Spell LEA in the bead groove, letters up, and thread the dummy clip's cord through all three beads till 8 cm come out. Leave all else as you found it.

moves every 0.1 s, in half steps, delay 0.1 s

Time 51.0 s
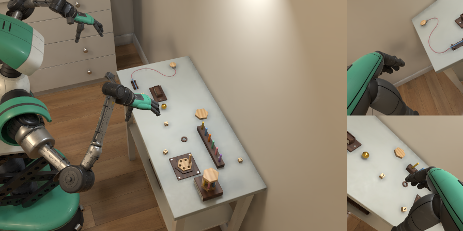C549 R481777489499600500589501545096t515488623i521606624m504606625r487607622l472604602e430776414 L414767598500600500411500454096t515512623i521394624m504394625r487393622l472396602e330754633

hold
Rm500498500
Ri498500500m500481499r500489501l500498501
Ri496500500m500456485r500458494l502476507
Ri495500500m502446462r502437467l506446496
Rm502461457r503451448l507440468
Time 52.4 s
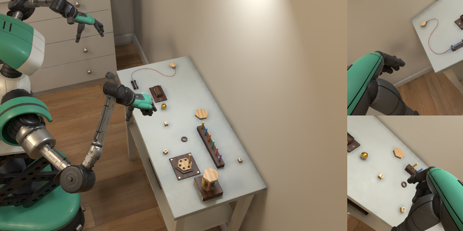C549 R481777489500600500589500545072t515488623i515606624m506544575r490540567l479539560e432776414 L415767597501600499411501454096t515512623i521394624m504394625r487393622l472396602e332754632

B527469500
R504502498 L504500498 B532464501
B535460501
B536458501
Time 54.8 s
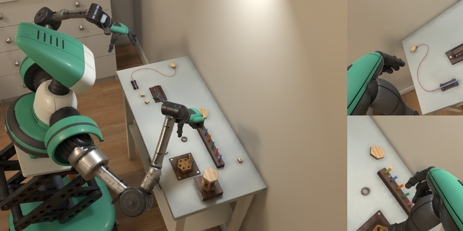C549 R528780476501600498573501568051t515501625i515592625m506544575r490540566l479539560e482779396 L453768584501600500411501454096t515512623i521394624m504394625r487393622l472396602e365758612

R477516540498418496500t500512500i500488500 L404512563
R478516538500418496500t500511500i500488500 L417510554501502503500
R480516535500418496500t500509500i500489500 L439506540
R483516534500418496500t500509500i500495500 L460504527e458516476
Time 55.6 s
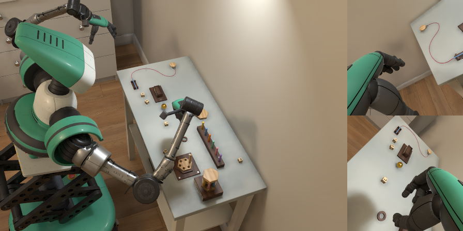C549 R519787492508600503460500592017t515523624i516566625m506544574r490540566l479539559e490787413 L428772600500600500411500455096t515512623i521394624m504394625r487393622l472396602e334765600

R480516535503418495500t501513497i501489497m500500497r500501498l500500498e524468541
R480514535504420498500t500501500i499500500m500501500r501500500l499500500e523458538
R482514536504420498500i499506501m500500502r500500501l500500501e522452544
R482518536504418498500m500500502e521448549
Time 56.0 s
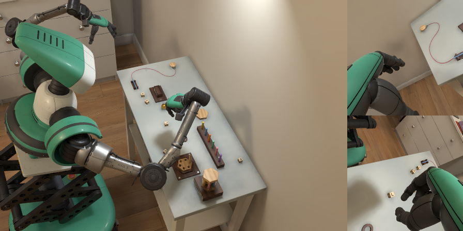C549 R515791500507599510416500555009t515529623i516563624m506544573r491540565l478539559e495782423 L428771600500600500411500455096t515512623i521394624m504394625r487393622l472396602e334765601

R480520539506418499500t500497501i500504501e518446554
R479524541504420500500e515448559
R478526543504426500500e511452561
R480530539503438499500e506460558
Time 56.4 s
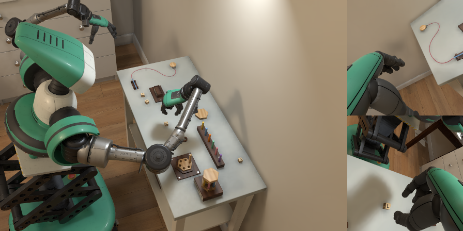C549 R511795508500599516400500500016t515525625i515569626m506544574r490540566l479539560e498772434 L428771600500600500411500455096t515512623i521394624m504394625r487393622l472396602e334765601

R485530531503458499500e502472542
R490528520503478499500e501482522 L498498499
R495520508e500492507
hold
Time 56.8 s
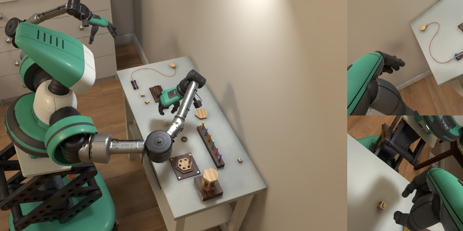C549 R508802514495598517403500474016t515525625i515569626m506544574r490540566l479539560e499765442 L428772600500600500411500455096t515512623i521394624m504394625r487393622l472396602e334765601

R500498500500500500500
hold
hold
R498514499
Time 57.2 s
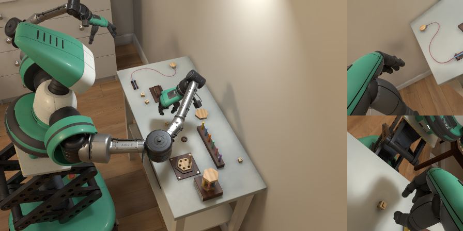C549 R508802514495598517403500474016t515525625i515569626m506544574r490540566l479539560e499765443 L428771600500600500411500455096t515512623i521394624m504394625r487393622l472396602e334765601

R497528498
R497542498
R497550498
R498554499
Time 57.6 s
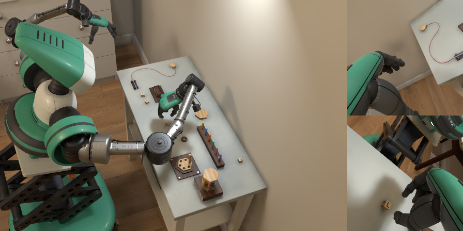C549 R507808514495598517403500474016t515525625i515569626m506544574r490540566l479539560e499767442 L428771600500600500411500455096t515512623i521394624m504394625r487393622l472396602e334765601

R498550499
R498538499
R498526499
R500512500e501498498
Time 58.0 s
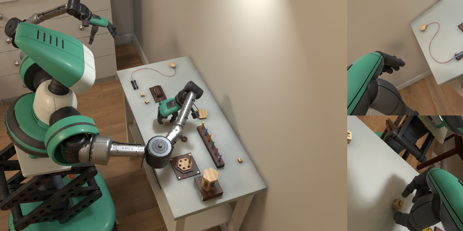C549 R507817513495599517403500474016t515525625i515569626m506544574r490540566l479539560e499772441 L428771600500600500411500455096t515512623i521394624m504394625r487393622l472396602e334765601

hold
hold
hold
hold
hold
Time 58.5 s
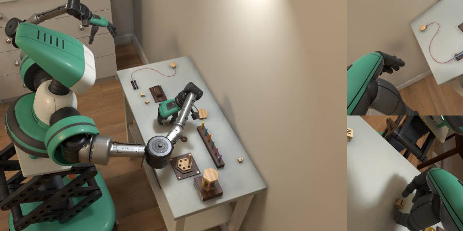C549 R507819513495598517403500474016t515525625i515569626m506544574r490540566l479539560e499772441 L428771600500600500411500455096t515512623i521394624m504394625r487393622l472396602e334765601

R499500497t500507500i500495500
R499502497
Rt500506500i500494500
Rt500505500i500494500
Rt500505500i500494500
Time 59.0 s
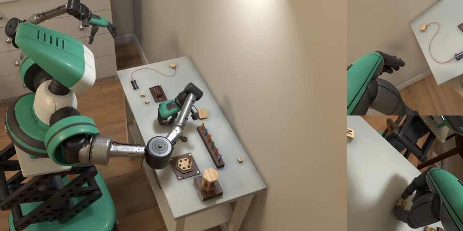C549 R507819513495598517403500474008t515531625i515564626m506544574r490540566l479539560e499772441 L428771600500600500411500455096t515512623i521394624m504394625r487393622l472396602e334765601

Rt500505500i501494500
Rt500503499i501496499l500500499
Rt500508497i501492497m500500497r500500497l500500498
Rt501509496i501491496l501500497
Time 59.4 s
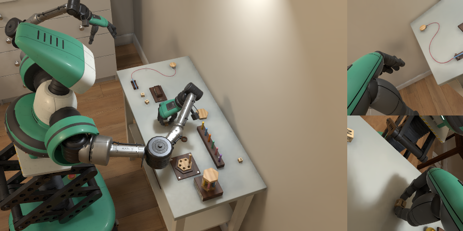C549 R507819513495598517403500474004t515533625i516561626m506544574r490540566l479539559e499772441 L428771600500600500411500455096t515512623i521394624m504394625r487393622l472396602e334765601

Rt501511497i501490497m500500497r500500497
R497496501m500500497r500500497l501501497
R498480503m500500497r500500497
R497462508501504498500m500500497r500500497l500500498
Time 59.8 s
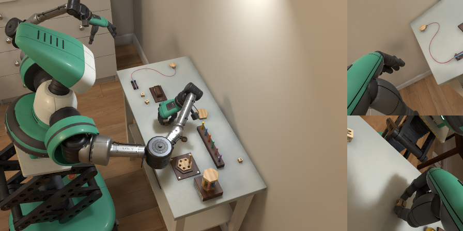C549 R507819513495599517403500474003t515534624i515560626m506544570r490540562l479540556e499772441 L428771600500600500411500455096t515512623i521394624m504394625r487393622l472396602e334765601

R494448517501524498500m500500497r500500497l500500498
R490448527499546497500
R489454536499564497500m500500497r500501497l500501498e500480474
R486464541502574497500e498482466
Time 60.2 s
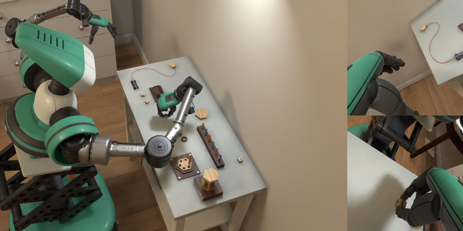C549 R506810517500599517401501490003t515534625i515560626m506544567r490540559l479540553e499769440 L428771600500600500411500455096t515512623i521394624m504394625r487393622l472396602e334765601

R486474541502580497500m500500497l500501498e497486460
R486480541500582496500m500501498r499501499e496486465
R486488541499582497500e496486469
R488490542499582497500e496480476
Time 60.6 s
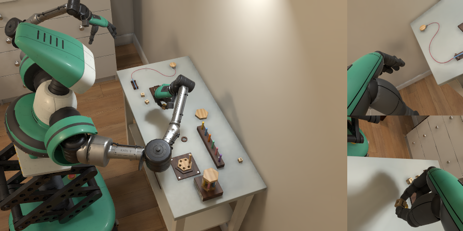C549 R503804526513598512413505550003t515534625i515560626m507545563r490541556l478541551e499766433 L428771600500600500411500455096t515512623i521394624m504394625r487393622l472396602e334765601

R488492542499582497500r500502499e497476486
R488496542500582496500e498472496
R491498541500582496500e499466509
R491500541499582497500e500462523
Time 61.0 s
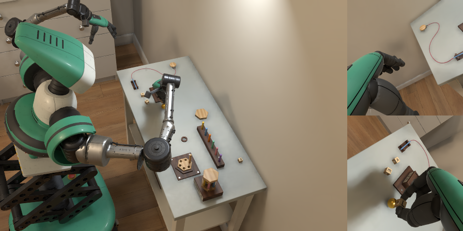C549 R501802534519598502455507589003t515534625i515560626m507545563r490543556l478541551e498761431 L428771600500600500411500455096t515512623i521394624m504394625r487393622l472396602e334765601

R491500541498582499500e499460535
R491498541497582498500
R491500541497582498500
R491500544497582498500
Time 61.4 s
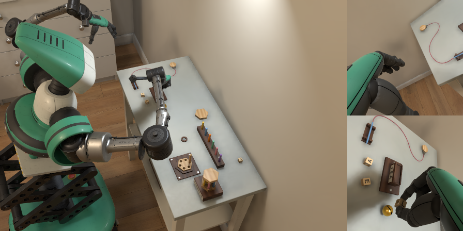C549 R500802541517598490503509599003t515534625i515560626m507545563r490543556l478541551e498753438 L428771600500600500411500455096t515512623i521394624m504394625r487393622l472396602e334765601

R493502545498582499500
R493502545497582501500e480472596
R492502547496582500500e471474602
R491502551496580500500e464484607
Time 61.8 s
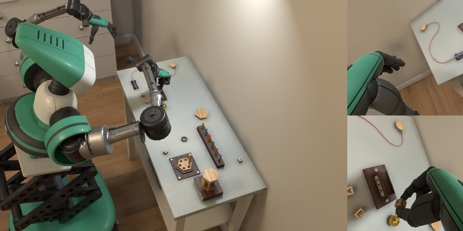C549 R498802551505598480563513577003t515534625i515560626m507545563r490543556l478541551e496747455 L428772600500600500411500455096t515512623i521394624m504394625r487393622l472396602e334765601

R490504553497574501500
R489508547497562501500
R490514539497542501500
R494516529500522500500
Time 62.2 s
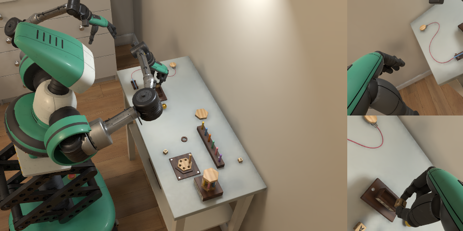C549 R496803560495597477590515542003t515534625i515560626m507545563r490543556l478541551e488746476 L428771600500600500411500455096t515512623i521394624m504394625r487393622l472396602e334764600

R497510517
hold
hold
hold
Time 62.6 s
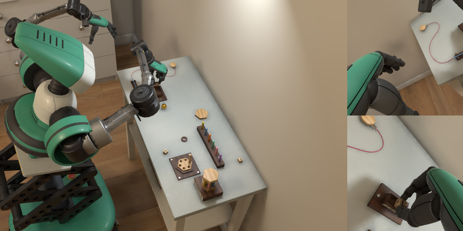C549 R495805564492597478593515533003t515534625i515560626m507545563r490543556l478541551e485748482 L428771600500600500411500455096t515512623i521394624m504394625r487393622l472396602e334764600

hold
R500500500
R502502501500502500500
R503506502500504500500
R505512503500504500500
R503516502
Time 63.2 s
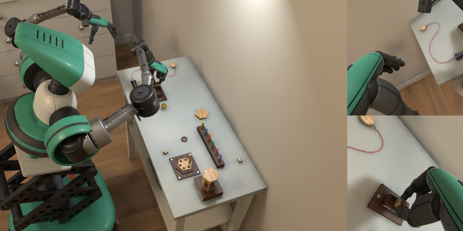C549 R495806564492597478594515531003t515534625i515560626m507545563r490543556l478541551e485748482 L428771600500600500411500455096t515512623i521394624m504394625r487393622l472396602e334764600

R502516501
R502512501
R502508501
R502506501
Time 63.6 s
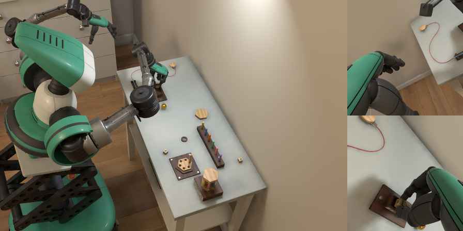C549 R496809565492597478594515531003t515534625i515560626m507545563r490543556l478541551e485750483 L428771600500600500411500455096t515512623i521394624m504394625r487393622l472396602e334764600

R503506499501500498500
R503504499502500497500
R500504500504500490500
R497504501506500483500e498488499
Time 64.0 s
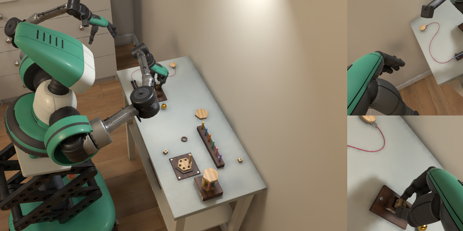C549 R496810565494598479594513531004t515533625i516560626m507545563r490543556l478541551e485751482 L428771600500600500411500455096t515512623i521394624m504394625r487393622l472396602e334764600

R496504502506500483500
hold
hold
hold
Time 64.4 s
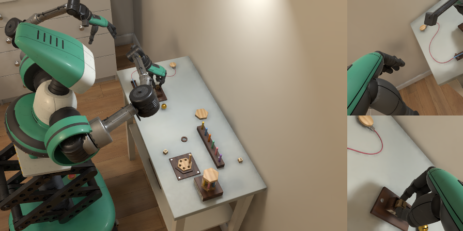C549 R496811565502598482595503531004t514533625i516559626m507545563r490543556l478541551e485749482 L428771600500600500411500455096t515512623i521394624m504394625r487393622l472396602e334765601

R500500500503500495500t502508498i501494498
R497502501504500490500t501503499i501498499
R497500501t500499500i500501500
R497500501t500499500
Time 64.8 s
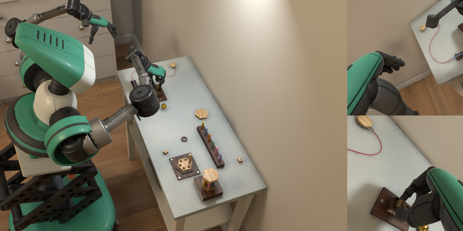C549 R496811565505598484595500531005t515532625i516559625m507545563r490543556l478541551e485749482 L428771600500600500411500455096t515512623i521394624m504394625r487393622l472396602e334765601

Rt500498500i499502500
Rt500498500i499502500
Rt500495500i499506500m500500502r500499501l500499501
Rt501493500i500508500m500501504r500499502l501498503
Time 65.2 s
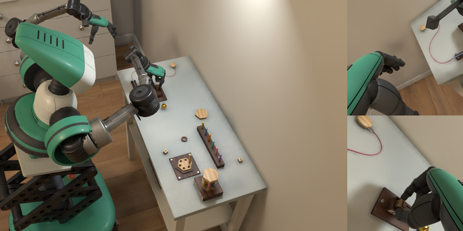C549 R495811565506598484595499531008t514530625i515562626m507545563r490543556l478541551e484749482 L428771600500600500411500455096t515512623i521394624m504394625r487393622l472396602e334765601

Rt501495500i500506500m500499506r500498506l501498505
Rm500499503r500499504
Rt500500499m500498505r500499506
Rr500499505l500500502
